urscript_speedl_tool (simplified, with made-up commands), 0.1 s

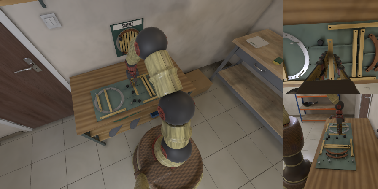R -72 847 606, 0 100 2, 93 0 38, 17. Camera 938, 0 86 51, 100 0 0

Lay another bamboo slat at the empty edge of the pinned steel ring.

speedl(in_tool([0.002, -0.211, -0.023, 0.03, -0.02, -0.01]), a=5)
rq_move(236)
